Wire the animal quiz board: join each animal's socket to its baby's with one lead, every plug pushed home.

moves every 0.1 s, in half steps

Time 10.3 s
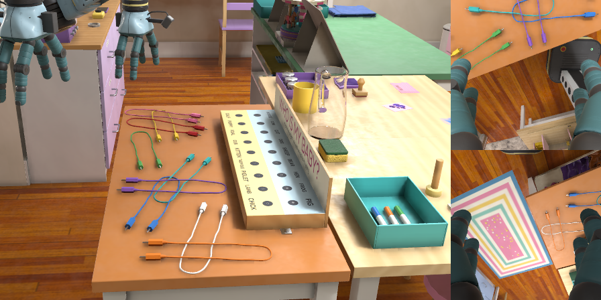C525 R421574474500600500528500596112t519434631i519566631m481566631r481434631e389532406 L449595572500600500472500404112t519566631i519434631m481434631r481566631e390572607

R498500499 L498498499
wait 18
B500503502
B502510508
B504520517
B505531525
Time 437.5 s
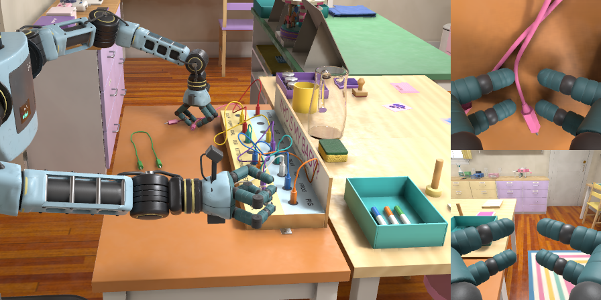C525 R526617460599500510510500401019t519482609i519518609m481518609r481482609e399599434 L479674672500600500593500463019t519518609i519482609m481482609r481518609e406596673

hold
hold
L498506501
L499510502t500495500i500505500m500505500r500495500
hold
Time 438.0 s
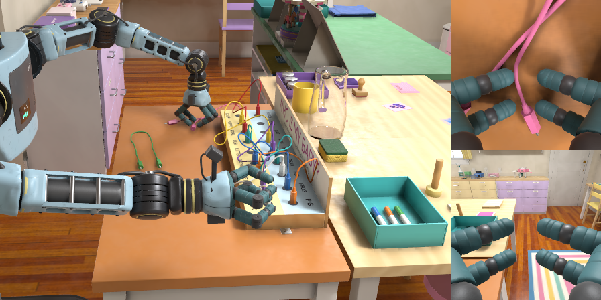C525 R526616460599500510510500401019t519482609i519518609m481518609r481482609e399599434 L479675672500600500593500464018t519517608i519483609m481483609r481517608e406596673

L497510503
Lt500496501i500504501m500504501r500496501
Lt500496501i500504501m500504501r500496501
Lt500496501i500504501m500504501r500496501
Lt500496501i500504501m500504501r500496501
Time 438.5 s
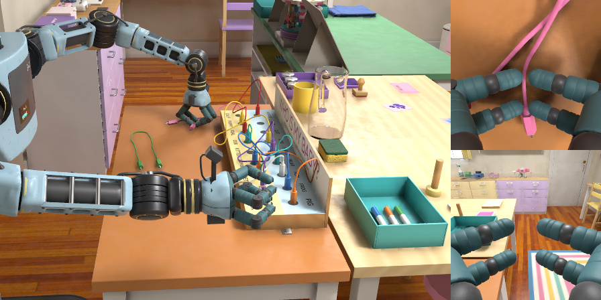C525 R526617460599500510510500401019t519482609i519518609m481518609r481482609e399599435 L479675672500600500593500464005t519510608i519489608m481489608r481511608e406596673

Lt500496501i500504501m500499501r500501501
Lt500496501i500504501
Lt500496501i500504501
Lt500495500i500502500
Lt500498498i500503498m500504498r500496498
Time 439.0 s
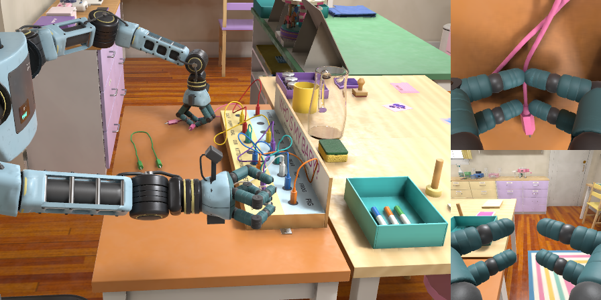C525 R526617460599500510510500401019t519482609i519518609m481518609r481482609e399599435 L479675672500600500593500464000t519505609i519492609m481489609r481511609e406596673

Lt500496496i500507495m500508495r500492495
Lt500495495i500511492m500511493r500489493
Lr500491494
L498504501i500510494
L498500501
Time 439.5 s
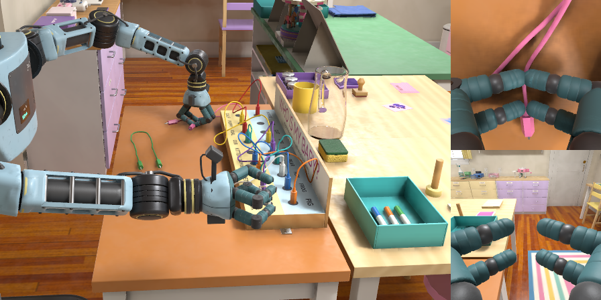C525 R526617460599500510510500401019t519482609i519518609m481518609r481482609e399599435 L479675672500600500593500464000t519505608i519493608m481492607r481508607e406596673

L498492501
L498480501
L498460501t500495497i500508495m500507496r500493496
L496448501t500497498i500505497m500504498r500496498
L496454501t500498499i500504498m500503498r500497498
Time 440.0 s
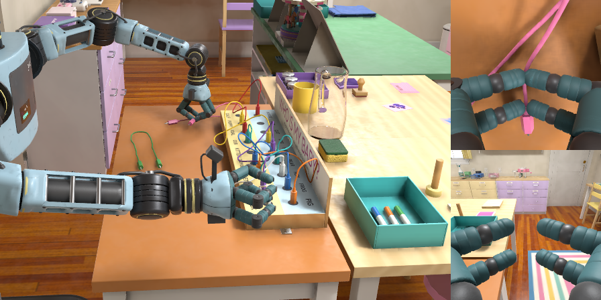C525 R526616460599500510510500401019t519482609i519518609m481518609r481482609e399599434 L479669673500600500593500464000t519505608i519493608m481492608r481509608e405594674

L498474499
hold
hold
hold
hold
L498450501502510493500t500497498i500505497m500505497r500495497
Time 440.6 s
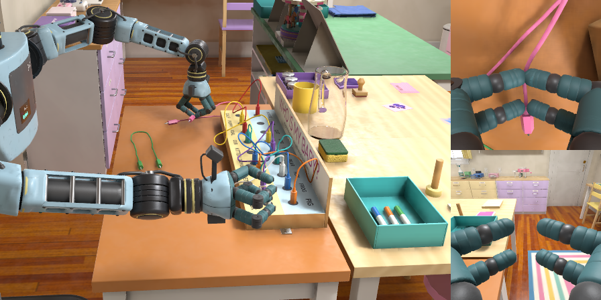C525 R526617460599500510510500401019t519482609i519518609m481518609r481482609e399599434 L479667672500600500593500464000t519505609i519493609m481492609r481509608e404593674

L500404500504522484500e467464515
L506376500505536472500e448462524
L510382499507546463500t500496497i500506496m500505496r500494496e441470526
L518396499508554459500t500495497i500507495m500507495r500493495
L529408499509556454500t500495496i500508494m500508494r500492494
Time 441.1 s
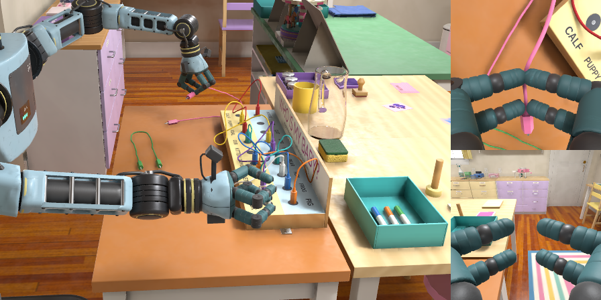C525 R526616460599500510510500401019t519482609i519518609m481518609r481482609e399599434 L482645672522598501578483439000t519505609i519493609m481492608r481508608e394587678

L539418500510556452500t500494496i500510493m500509494r500491494
L548428500509552450500t500493495i500511492m500510493r500490493
L551436499509550448500t500493494i500512491m500511492r500489492
L555444498508550446500
L556456500510548444500t500494496i500510493m500509494r500491494
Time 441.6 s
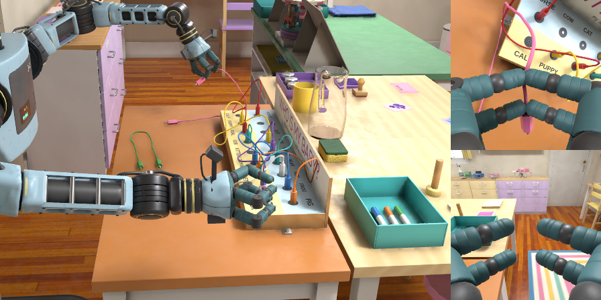C525 R526617460599500510510500401019t519482609i519518609m481518609r481482609e399599434 L491632672551586494545468417000t519505608i519493609m481493608r481508608e387589682

L556466500509544442500t500496497i500507495m500505496r500494496
L553478498510540437500t500498499i500504498m500502498r500497498
L551488499510534435500
L551496497511528431500m500503498
L549502497513522430500t500497498
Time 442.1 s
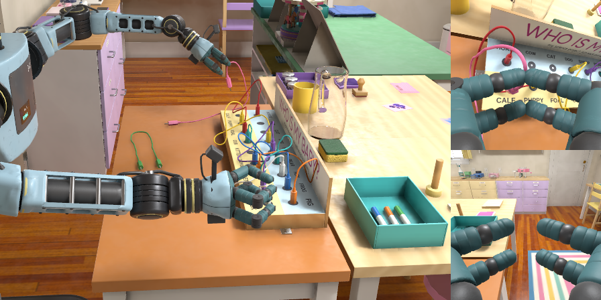C525 R526617460599500510510500401019t519482609i519518609m481518609r481482609e399599434 L505626671581555480501465407000t519505609i519493609m481493607r481506608e383594683

L548504495516512427500i500505496m500503498r500497498
L545506496518500429500t500496497i500506496
L538508496522488434500m500504498r500496498
L530508494524478442500t500495496i500507495m500505497r500496497
L521516492530468451500i500508494r500495497
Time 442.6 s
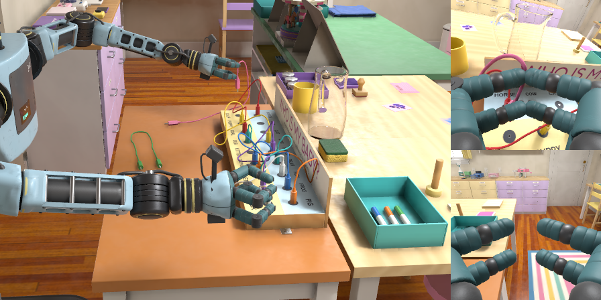C525 R526616460599500510510500401019t519482609i519518609m481518609r481482609e399599434 L514626670598515488491481402000t519505609i519493609m481494607r481506607e385599683

L512532497535460462500t500494496m500505496r500495496e549492483
L502572501535462474500i500509494m500506496r500494496e555516481
L499602502526470487500t500494495i500509493r500494495e554538477
L496588501515482494500t500493495i500510492m500507495r500493495e539536481
Li500511492
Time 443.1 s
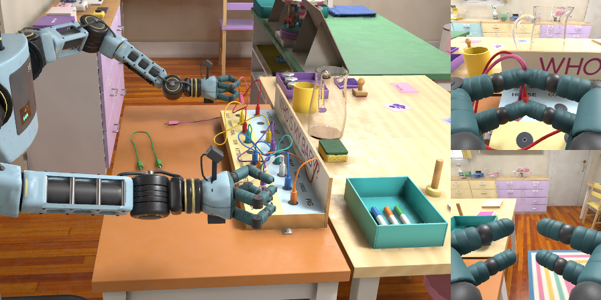C525 R526617460599500510510500401019t519482609i519518609m481518609r481482609e399600434 L515639670600501509509499400000t519505609i519493609m481494607r481506607e395602680

Lt500493494i500511491m500508494r500492494
Lt500492494i500512491
L498500499i500512490m500509493r500491493
hold
hold
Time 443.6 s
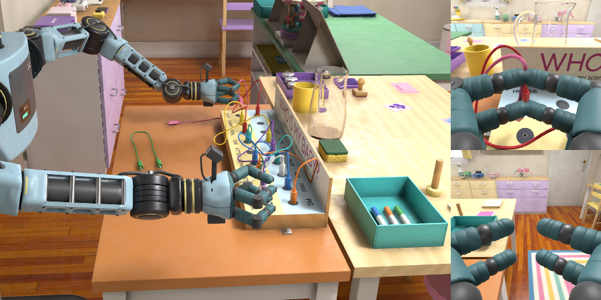C525 R526617460599500510510500401019t519482609i519518609m481518609r481482609e399599435 L515642670599500511511500401000t519505609i519493609m481495607r481505607e395603679

hold
hold
L497462503491512505500
L491430505480524510500
L465424507469536523500
L438444508466538534500
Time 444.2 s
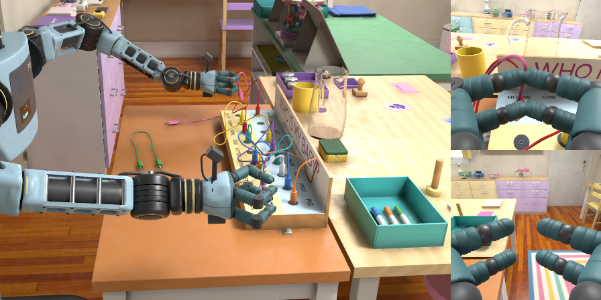C525 R526617460599500510510500401019t519482609i519518609m481518609r481482609e399599434 L514634670600505500501492400000t519505609i519493609m481495607r481505607e389600682

L424470512471530539500
L424484510479520539500
L429492504485512535500
L431494498486510535500
L424496493485506545500
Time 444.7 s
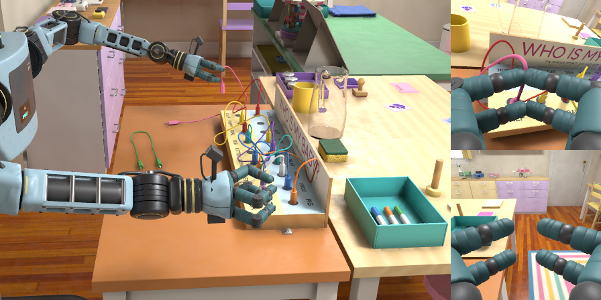C525 R526617460599500510510500401019t519482609i519518609m481518609r481482609e399599435 L501630672595526483490475404000t519505609i519493609m481495607r481505607e373598686

L414496494484502558500
L411496491485496568500
L416494487488490571500
L426496480490486573500
L436498476493484574500
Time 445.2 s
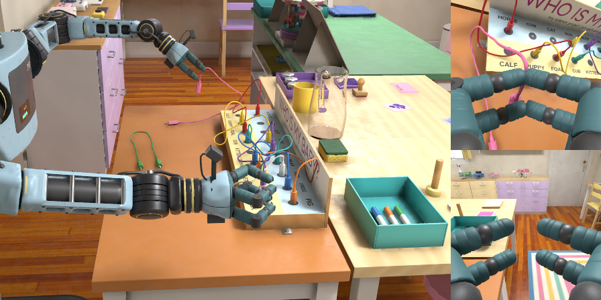C525 R526616460599500510510500401019t519482609i519518609m481518609r481482609e399599435 L484631670577560479503464407000t519505609i519493609m481495607r481505607e366599686

L445508471495480574500
L450520468497478575500
L458536466503474574500e577446486
L464554466507472573500e587444479
L472572472510470570500e596454472
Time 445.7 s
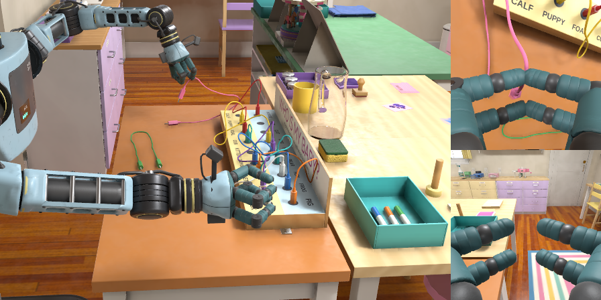C525 R526617460599500510510500401019t519482609i519518609m481518609r481482609e399599435 L473637663536592487537473411000t519505609i519493609m481495607r481505607e377591684

L480590478514468567500
L488614485514472554500
L493632489513480542500
L490626492509488525500e557530481
L485604491e529536492
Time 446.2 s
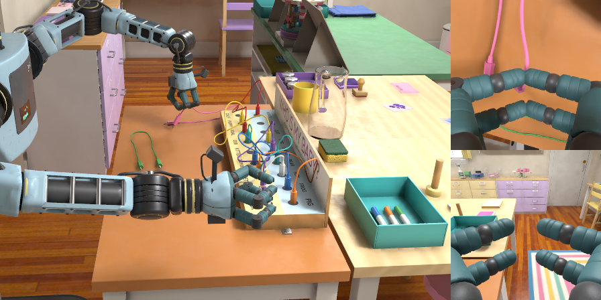C525 R526617460599500510510500401019t519482609i519518609m481518609r481482609e399599434 L469660660501600499558499418000t519505609i519493609m481495607r481505607e396589678

L483578490
L483558490
L488536493
hold
hold
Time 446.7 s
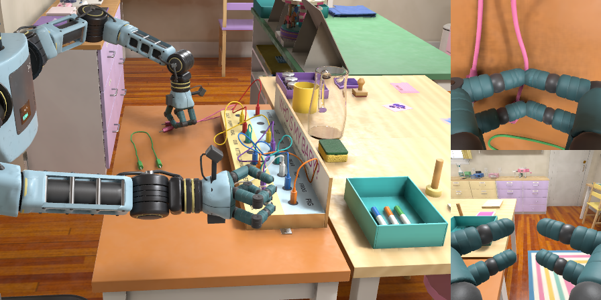C525 R526617460599500510510500401019t519482609i519518609m481518609r481482609e399599434 L467672658500600500558500419000t519505609i519493609m481495607r481505607e396593678

hold
L498500501
hold
hold
hold
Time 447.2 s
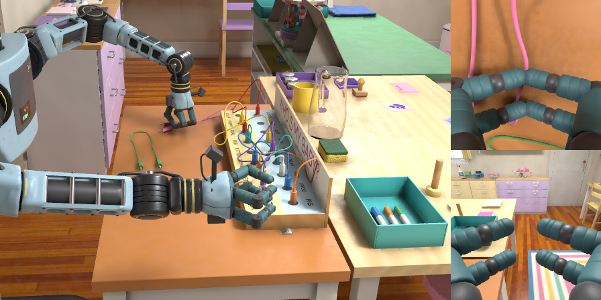C525 R526617460599500510510500401019t519482609i519518609m481518609r481482609e399599434 L467672658500600500558500419000t519505609i519493609m481495607r481505607e396593678

L498498501500502500500m500508494
L497498503500506500500t500496496i500508493m500504496r500495496
L494498508500510500500t500505499i500498498m500496500r500504500
L490498511500514500500t500512500i500490500m500489502r500511502
L492498508500512500500t500513501i500489501m500489502r500512502
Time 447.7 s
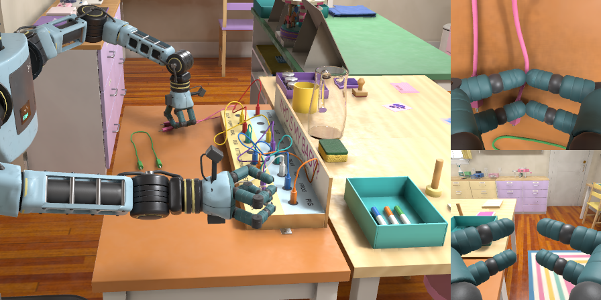C525 R526617460599500510510500401019t519482609i519518609m481518609r481482609e399599434 L466672659500600500556500417000t519507608i519492608m481493607r481507607e396594679

Lt500510501i500490501m500491502
Lt500504501i500495501
hold
Lt500499500
hold
L495498505500502500500
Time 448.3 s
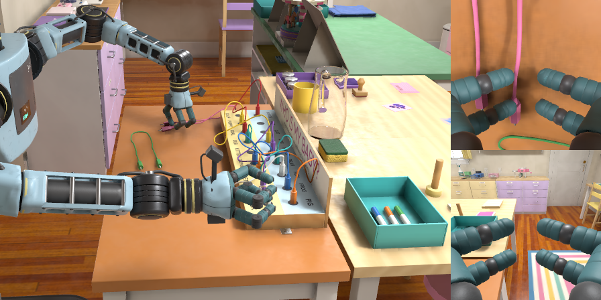C525 R526617460599500510510500401019t519482609i519518609m481518609r481482609e399599434 L466672660500600500552500415020t519518609i519482609m481483609r481518609e395594679

L490500515500504500500
L487504520
L490510517
L494512510
hold
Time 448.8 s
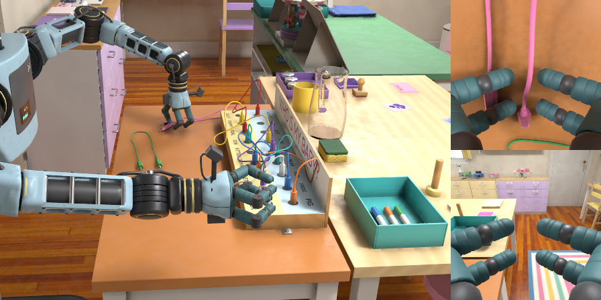C525 R526617460599500510510500401019t519482609i519518609m481518609r481482609e399599434 L464673663500600500550500414020t519518609i519482609m481483609r481518609e393594680

hold
hold
hold
L496494501507502488500
L497492503516504473500
L496488501521504463500
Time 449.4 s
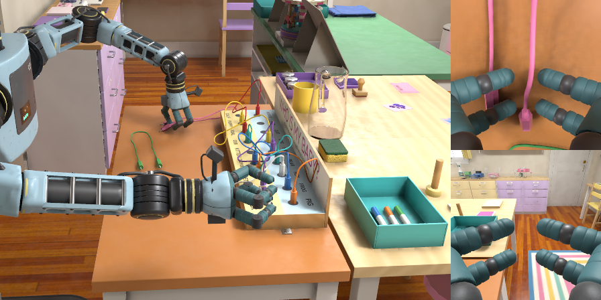C525 R526617460599500510510500401019t519482609i519518609m481518609r481482609e399599434 L464673663508600505549500413019t519518609i519482609m481483609r481518609e391595681

L498486501523504461500
L500486500521504461500
L499488498519504464500
L499492498514502474500
hold
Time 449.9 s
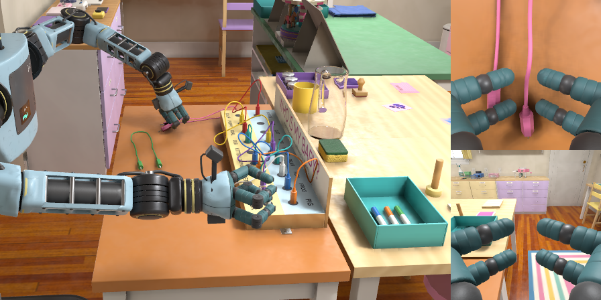C525 R526617460599500510510500401019t519482609i519518609m481518609r481482609e399599434 L465670663531593517548500412019t519518609i519482609m481483609r481518609e381597684

hold
hold
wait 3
L496498499t500495500i500505500m500505500r500495500
hold
Lt500495500i500505500m500505500r500495500
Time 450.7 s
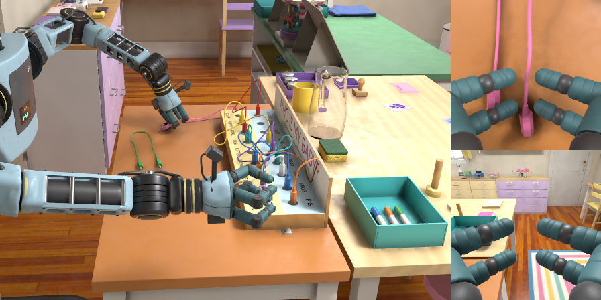C525 R526617460599500510510500401019t519482609i519518609m481518609r481482609e399599434 L465670663532593518548500412013t519514609i519485610m481485609r481515609e380597684

L498500501t500495500i500505500m500505500r500495500
Lt500495500i500505500m500505500r500495500
Lt500495500i500505500m500505500r500495500
Lt500495500i500505500m500505500r500495500
Lt500495500i500505500m500499500r500500499
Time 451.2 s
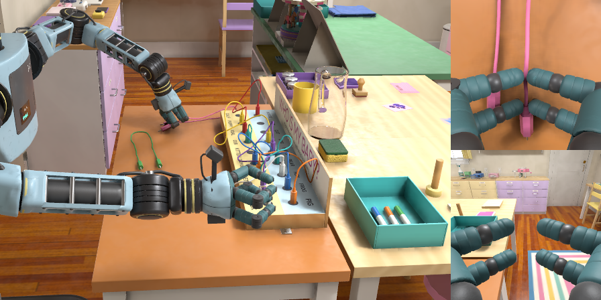C525 R526617460599500510510500401019t519482609i519518609m481518609r481482609e399599434 L465670663532593518548500412001t519508610i519491610m481491610r481510610e380597684

Lt500494499i500506499m500499499
Lt500497497i500504497m500504497r500496497
Lt500495495i500508494m500509495r500491495
Lt500493492i500512490m500512492r500488492
Lt500492493m500512492r500488492
